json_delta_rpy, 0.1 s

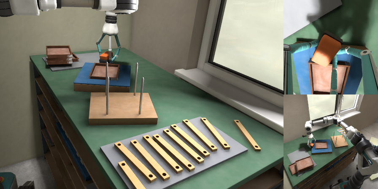R 462 -559 862, -3 4 -100, -56 -83 -2, 37, tips 0 -40 198, 5 16 193, -4 16 193. Base. Camera -809 -496 1290, 88 -18 -44, -16 -98 8

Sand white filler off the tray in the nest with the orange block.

{"arm": {"position": {"x": -1.9, "y": -17.2, "z": -0.3}, "rotation": {"roll": 1.4, "pitch": 2.0, "yaw": -1.9}, "grip": 0.12}}
